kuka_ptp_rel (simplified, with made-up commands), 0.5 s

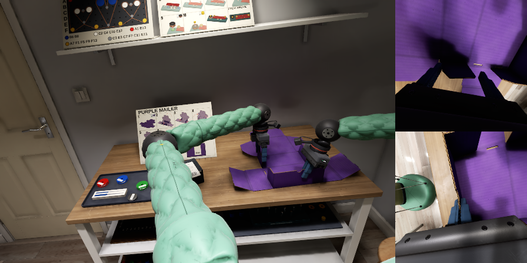R joints 95 41 -106 108 101 -60 -35, 730 -71 57, -4 34 -94, 99 13 0, 3. L joints 87 27 -92 81 93 -89 -31, 882 77 64, -11 -1 -99, -99 -11 11, 87. Torso joints 637. Base. Camera -25 245 675, 88 12 -45, 8 -99 -11

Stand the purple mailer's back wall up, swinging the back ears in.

R: PTP_REL {A1 -0.02, A2 -0.02, A3 0.00, A4 -0.05, A5 0.03, A6 -0.01, A7 -0.04}
R: GRIP(0.0)
L: PTP_REL {A1 0.97, A2 1.94, A3 1.09, A4 5.57, A5 0.62, A6 -1.41, A7 3.71}
L: GRIP(85.6)
